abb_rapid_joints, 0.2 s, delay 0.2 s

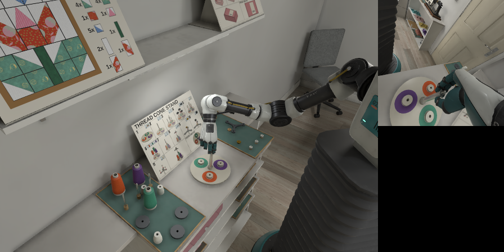R joints 30 26 76 61 -100 -75, 491 -321 135, 0 0 -100, 21 98 0, 5, tips 14 33 124, 24 56 126, 5 51 124, -10 41 61, -21 40 55. Torso joints 458. Base. Camera 749 516 941, -14 -78 -61, -99 17 1
MoveAbsJ [29.6,26.3,76.0,61.0,-100.1,-75.4], vmax, fine, tool0;
g_MoveTo 5.5;
Set_thumb [14.5,33.3,123.7];
Set_index [23.8,56.1,125.5];
Set_middle [5.4,51.5,123.8];
Set_ring [-10.0,40.5,60.9];
Set_little [-21.2,39.6,55.1];
Set_torso [457.6];
Set_base [0.0,0.0,0.0];

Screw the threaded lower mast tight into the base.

MoveAbsJ [11.8,26.3,99.4,41.2,-75.5,-21.8], vmax, fine, tool0;
g_MoveTo 0.0;
Set_thumb [17.1,48.5,118.7];
Set_index [21.7,45.1,121.6];
Set_middle [5.5,48.5,122.3];
Set_ring [-10.0,41.5,57.3];
Set_little [-21.4,40.9,51.7];
